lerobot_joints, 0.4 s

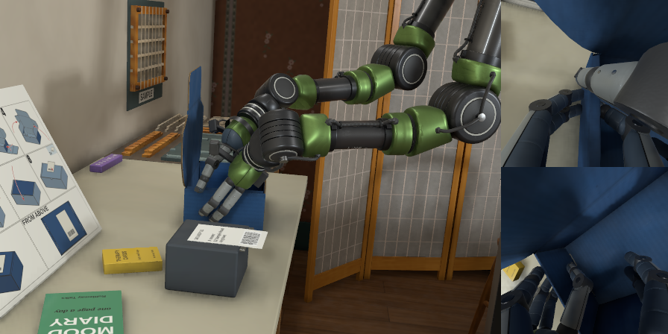R joints -39 26 60 33 -32 129, 591 229 867, 30 22 -93, -35 -88 -32, 117, tips 0 -68 145, 12 66 147, -12 66 147. L joints 20 4 84 55 -75 54, 597 281 835, 58 -3 -82, 8 -99 9, 3, tips 0 13 142, 12 -7 145, -12 -8 142. Torso joints 692. Base. Camera 377 1385 1209, 13 -96 -24, -99 -14 6
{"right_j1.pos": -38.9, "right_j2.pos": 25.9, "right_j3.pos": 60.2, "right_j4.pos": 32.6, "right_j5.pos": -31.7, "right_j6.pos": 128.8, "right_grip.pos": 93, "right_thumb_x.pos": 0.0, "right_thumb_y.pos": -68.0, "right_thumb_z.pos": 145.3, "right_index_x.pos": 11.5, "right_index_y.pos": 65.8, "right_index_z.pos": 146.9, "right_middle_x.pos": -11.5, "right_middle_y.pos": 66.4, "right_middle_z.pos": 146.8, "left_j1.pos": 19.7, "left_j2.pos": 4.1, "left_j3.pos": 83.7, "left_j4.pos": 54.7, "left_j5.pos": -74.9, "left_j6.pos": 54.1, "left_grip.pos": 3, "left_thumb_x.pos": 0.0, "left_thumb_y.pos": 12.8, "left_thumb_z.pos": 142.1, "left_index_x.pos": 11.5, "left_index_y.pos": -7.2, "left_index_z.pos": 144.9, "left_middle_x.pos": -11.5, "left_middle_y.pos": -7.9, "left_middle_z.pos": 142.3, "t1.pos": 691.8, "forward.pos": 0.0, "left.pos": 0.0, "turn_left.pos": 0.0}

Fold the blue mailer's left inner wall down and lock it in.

{"right_j1.pos": -38.1, "right_j2.pos": 25.4, "right_j3.pos": 65.1, "right_j4.pos": 28.6, "right_j5.pos": -38.3, "right_j6.pos": 132.4, "right_grip.pos": 84, "right_thumb_x.pos": 0.0, "right_thumb_y.pos": -56.8, "right_thumb_z.pos": 147.9, "right_index_x.pos": 11.5, "right_index_y.pos": 66.5, "right_index_z.pos": 146.5, "right_middle_x.pos": -11.5, "right_middle_y.pos": 66.4, "right_middle_z.pos": 147.1, "left_j1.pos": 19.6, "left_j2.pos": 4.3, "left_j3.pos": 83.1, "left_j4.pos": 54.5, "left_j5.pos": -74.7, "left_j6.pos": 53.9, "left_grip.pos": 0, "left_thumb_x.pos": 0.0, "left_thumb_y.pos": -6.5, "left_thumb_z.pos": 133.9, "left_index_x.pos": 11.5, "left_index_y.pos": 19.5, "left_index_z.pos": 129.0, "left_middle_x.pos": -11.5, "left_middle_y.pos": 9.4, "left_middle_z.pos": 132.6, "t1.pos": 691.5, "forward.pos": 0.0, "left.pos": 0.0, "turn_left.pos": 0.0}
